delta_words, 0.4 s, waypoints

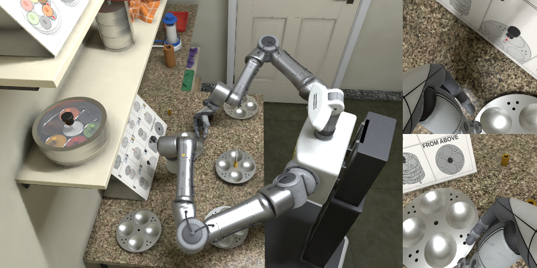R -50 1246 1030, -3 75 -66, -69 47 56, 12, tips 15 31 134, 16 71 136, 7 47 80, -11 43 71. L -138 1227 882, 32 62 72, 22 -79 58, 5, tips 16 -35 134, 17 -66 135, 7 -47 80, -11 -43 72. Base. Camera 2141, -3 77 64, 100 4 0

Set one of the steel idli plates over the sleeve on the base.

R down 11 tipaway 0t501501500i501500500m500500500r500500500 L right 1 down 4 away 6 open 1t500500500i500500500m500500500r500500500
